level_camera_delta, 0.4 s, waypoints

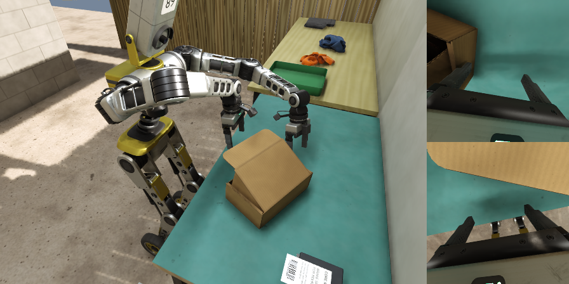R 80 608 743, 13 99 -6, -44 0 -90, 110. L 331 675 741, 9 95 -31, 71 16 69, 110. Base. Camera 745, -1 65 76, 100 1 0

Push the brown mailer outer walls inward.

R416513437501511497500 L504504498493507501501 B500500500
